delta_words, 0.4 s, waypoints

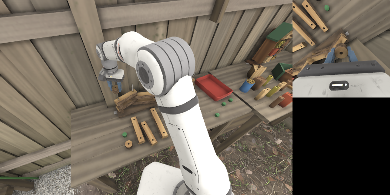R -171 484 502, 0 100 0, -99 0 15, 38. Base. Head 16 48. Camera 713, 0 74 67, 100 0 0

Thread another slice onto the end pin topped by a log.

R down 23 close 12 B500500500 E499500
